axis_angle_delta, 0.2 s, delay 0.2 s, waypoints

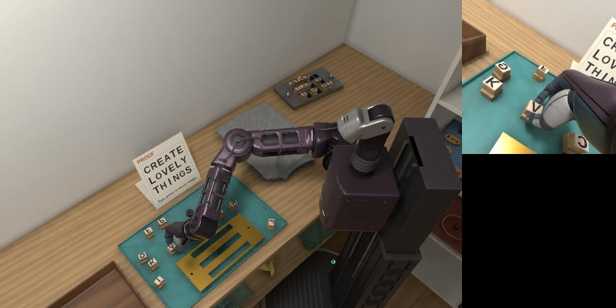R 584 65 39, 19 20 -96, 73 -69 0, 7, tips 13 23 104, 13 50 105, 6 37 60, -9 34 54, -18 33 49. Base. Camera 384 696 1246, 1 -65 -76, -100 -3 1

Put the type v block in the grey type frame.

position: 0.0 0.0 3.6; rotation: -0.95 0.06 0.32 0.7; gripper: 0.0; thumb: 0.1 1.0 -0.2; index: 0.1 -0.8 -0.2; middle: 0.0 0.0 -0.3; ring: 0.0 0.0 -0.2; little: 0.1 0.0 -0.2
base: 0.0 0.0 0.0
